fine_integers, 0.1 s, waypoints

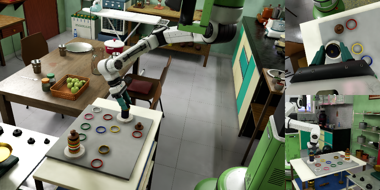R 683 25 104, -50 0 -86, 1 100 0, 48. Base. Camera 335 1036 817, 22 -83 -52, -95 -30 8
68291,2508,10383,-85,-26128,-14,4775,0,0,0

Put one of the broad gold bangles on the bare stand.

68319,2527,8429,29,-26230,55,4398,39,19,0
